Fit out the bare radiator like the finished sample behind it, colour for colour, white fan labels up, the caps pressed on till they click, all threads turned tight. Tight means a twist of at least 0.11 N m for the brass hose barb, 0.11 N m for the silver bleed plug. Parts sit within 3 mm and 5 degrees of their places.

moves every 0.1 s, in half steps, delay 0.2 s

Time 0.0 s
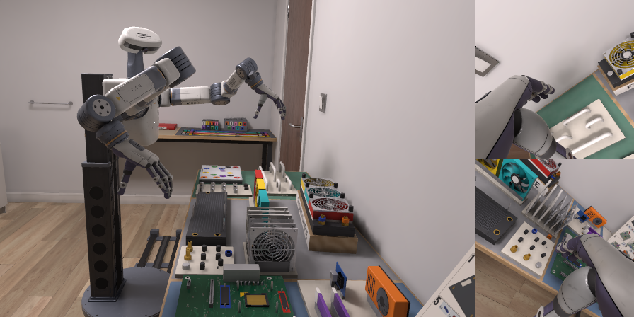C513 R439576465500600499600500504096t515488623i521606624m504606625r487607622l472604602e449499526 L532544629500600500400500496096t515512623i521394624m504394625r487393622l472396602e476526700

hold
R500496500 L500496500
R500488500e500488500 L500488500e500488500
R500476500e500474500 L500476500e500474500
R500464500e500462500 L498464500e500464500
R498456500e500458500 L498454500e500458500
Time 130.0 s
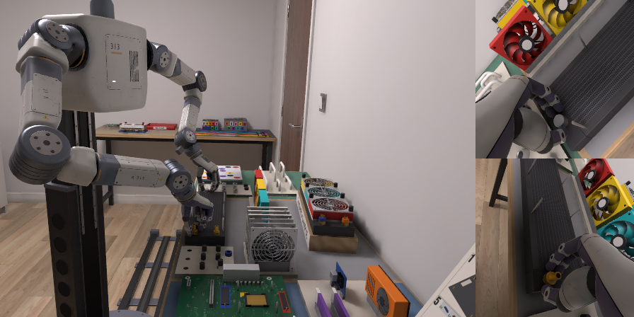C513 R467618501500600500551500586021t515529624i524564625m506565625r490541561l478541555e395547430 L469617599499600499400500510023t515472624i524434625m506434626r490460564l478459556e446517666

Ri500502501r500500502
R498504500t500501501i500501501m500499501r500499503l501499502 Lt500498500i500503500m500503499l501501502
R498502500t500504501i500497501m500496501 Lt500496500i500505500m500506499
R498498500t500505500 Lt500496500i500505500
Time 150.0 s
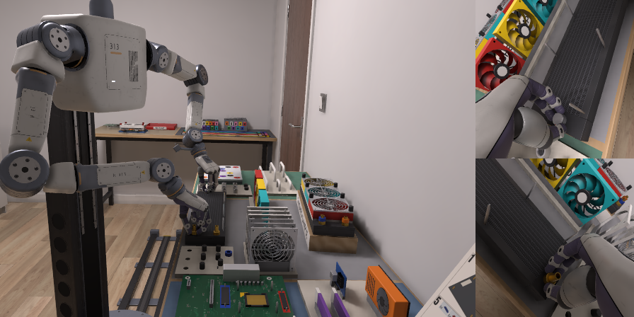C513 R466618501500600501599500512011t513534624i524560625m506560625r490540558l479540553e371567456 L469617599500600500439500579011t515466624i525439625m505441625r490460558l479460553e450503668

R500502500498586500500 L500500498500596502500
R500500500498544500500 L500500498500598502500
Rr500501499l500501499 L500500500500576502500r499498499l500499499
R500500500500502500500 L498500500500536502500
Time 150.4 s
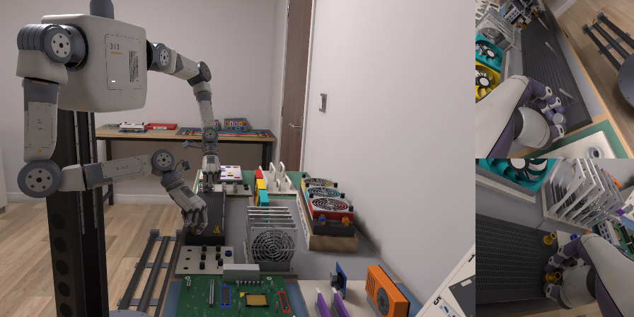C513 R466618501500600500585500447011t514534624i524560625m507560625r490541557l479541551e370573478 L469617599501600500506500600011t515466624i524439625m505441625r490459556l478459551e453505667

L498500500500510500500
hold
hold
R500500500500496500500t503511497i499494498m500495498 L498500500500494500500t501489496i499506498m500504498
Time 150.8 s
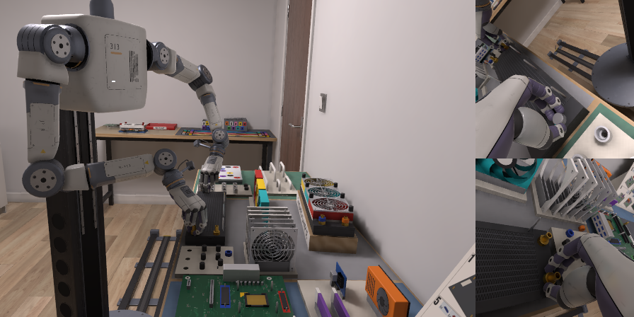C513 R466618501500600500584500445011t514534624i524560625m507560625r490542556l478542551e370573479 L469617599500600500531500595011t515466624i524439625m505441625r490457555l478458550e453507666

R500500500500486500500t501500500i500500501m500499500e501498476 L498500500500486500500t500499500i500500501m500501500
R500500500500452500500t500498500i500502500m500502500 L498498500500456500500t500502500i500498500m500498500
R500500500500416500500t499496500i500504500m500504500 L498498500500422500500t501504500i500495500m500496500
R500500500500400500500i500504500m500505500e518460361 L500498500500406500500t501504500m500496500
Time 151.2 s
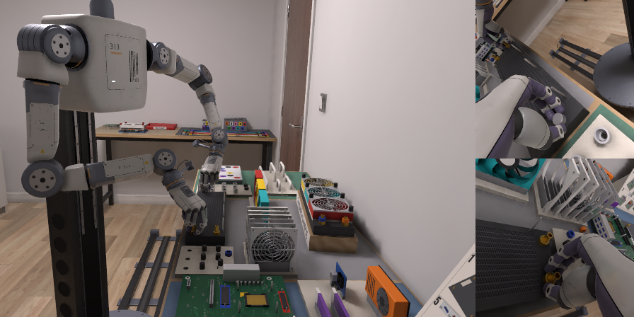C513 R466617501500600500588500453013t514532624i524561626m507560625r490542556l478542551e370572472 L469617599500600500523500597013t514467625i524438626m505440625r490457555l478458550e453505667

R500500500500398500500i500503500 L500498500500406500500i500498500m500497500
R502500498502398502500t500499500r500500501l500500501 L500500500500406500500t500502500m500499500r500501502l500501501
R502500500502396502500i500502500 L500500498500404500500r501504504l501502505
R500500498502400500500 L500500500500408500500m501499500r500501505l500501504
